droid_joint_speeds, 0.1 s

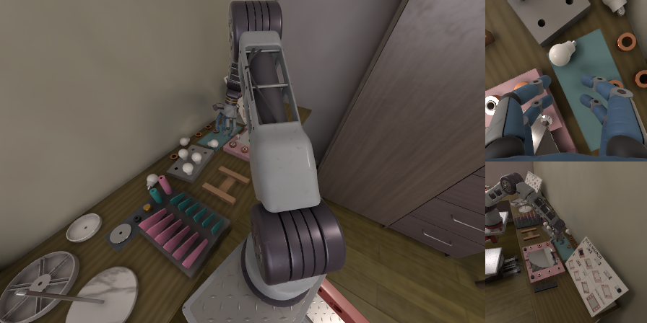R joints 36 52 78 21 63 -37, 865 -305 67, 5 36 -93, 98 -19 -2, 45, tips 18 -31 147, 18 31 147, -18 31 147, -18 -30 146. Torso joints 318. Base. Camera 296 132 571, 49 -50 -72, -71 -70 0

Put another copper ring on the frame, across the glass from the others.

[-0.13, 0.43, -0.84, 0.15, 0.13, 0.78, 0.64, 0.000, 0.000, 0.000, 0.000, 0.000, 0.000, 0.000, 0.000, 0.000, 0.000, 0.000, 0.000, 0.000, 0.000, 0.000, 0.00]
